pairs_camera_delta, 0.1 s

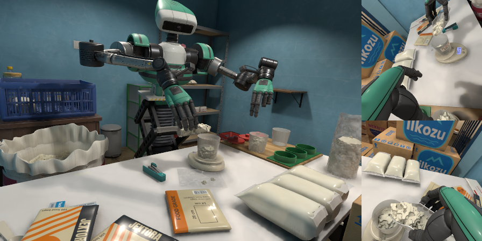R 31 9 727, 26 91 31, 33 22 -92, 51, tips 17 12 125, 21 78 126, 4 77 126, -13 76 122, -27 74 109. L 311 -39 895, -7 97 23, 41 -19 89, 96, tips 15 12 123, 24 -106 124, 6 -106 126, -10 -40 66, -21 -39 60. Base. Camera 1083, 7 -97 -22

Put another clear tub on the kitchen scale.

R: position x=+3 y=-4 z=+1 rotation rx=-1.4 ry=-1.3 rz=+5.3 grip=-15 thumb thumb_x=+3 thumb_y=+57 thumb_z=-23 index index_x=-1 index_y=-32 index_z=-9 middle middle_x=+0 middle_y=-18 middle_z=-6 ring ring_x=+0 ring_y=-6 ring_z=-1 little little_x=+0 little_y=-2 little_z=+0 | L: position x=+0 y=+0 z=+0 thumb thumb_x=+0 thumb_y=+0 thumb_z=-1 index index_x=+0 index_y=+0 index_z=+0 middle middle_x=+0 middle_y=-1 middle_z=+0 ring ring_x=+0 ring_y=+0 ring_z=+0 little little_x=+0 little_y=+0 little_z=+0 | base forward=+0 left=+0 turn_left=+0.0
